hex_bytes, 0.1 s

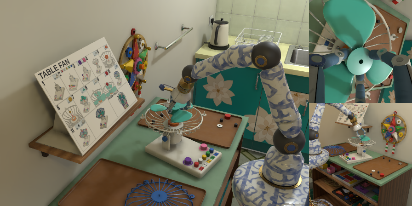R 109 762 1376, -20 87 45, 64 -23 73, 44, tips 0 -33 146, 23 13 145, -27 15 146. Base. Camera 1007, 1 47 88, 100 -2 0

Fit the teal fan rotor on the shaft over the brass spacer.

7C77E086C800800800CAD800800800800800800800800800800800800
